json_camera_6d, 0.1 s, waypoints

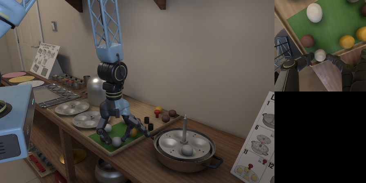R -84 188 865, 2 94 33, 96 -10 24, 36, tips 0 -31 176, 30 125 157, 0 29 178, -30 124 157. Camera 1328, -1 -94 -34
{"arm": {"position": [-0.084, 0.188, 0.865], "rotation": [-0.263, -0.317, 0.911, 0.965, -0.104, 0.243], "gripper": 0.036, "thumb": [0.000, -0.031, 0.176], "index": [0.030, 0.125, 0.157], "middle": [0.000, 0.029, 0.178], "ring": [-0.030, 0.124, 0.157]}}

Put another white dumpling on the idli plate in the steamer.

{"arm": {"position": [-0.084, 0.189, 0.865], "rotation": [-0.263, -0.321, 0.910, 0.965, -0.098, 0.244], "gripper": 0.019, "thumb": [0.000, -0.028, 0.175], "index": [0.030, 0.124, 0.157], "middle": [0.000, 0.025, 0.178], "ring": [-0.030, 0.124, 0.158]}}
